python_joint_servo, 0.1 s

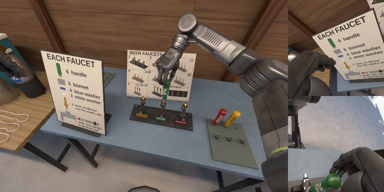R joints 88 35 -74 67 121 -102 -83, 482 -186 272, -2 -1 -100, -54 84 0, 24, tips 15 28 124, 24 67 125, 6 68 125, -10 42 56, -22 42 51. L joints 88 61 -36 128 86 -115 57, 342 270 423, 0 0 -100, -100 0 0, 96, tips 15 12 123, 21 -106 124, 4 -106 125, -13 -107 122, -28 -104 102. Torso joints 386. Base. Head -9 45. Camera 72 -12 620, 69 -11 -71, -16 -99 0
right.servo_j([1.538, 0.618, -1.297, 1.169, 2.109, -1.789, -1.448])
right.gripper.move(0.024)
right.move_thumb(0.015, 0.028, 0.124)
right.move_index(0.024, 0.067, 0.125)
right.move_middle(0.006, 0.068, 0.125)
right.move_ring(-0.010, 0.042, 0.056)
right.move_little(-0.022, 0.042, 0.051)
left.servo_j([1.534, 1.067, -0.629, 2.226, 1.507, -2.007, 0.998])
left.gripper.move(0.096)
left.move_thumb(0.015, 0.012, 0.123)
left.move_index(0.021, -0.106, 0.124)
left.move_middle(0.004, -0.106, 0.125)
left.move_ring(-0.013, -0.107, 0.122)
left.move_little(-0.028, -0.104, 0.102)
torso.move(0.386)
base.move(0.000, 0.000, 0.000)
head.move(-0.163, 0.794)

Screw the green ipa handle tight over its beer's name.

right.servo_j([1.525, 0.619, -1.297, 1.172, 2.102, -1.779, -1.454])
right.gripper.move(0.010)
right.move_thumb(0.016, 0.045, 0.119)
right.move_index(0.023, 0.057, 0.122)
right.move_middle(0.006, 0.059, 0.122)
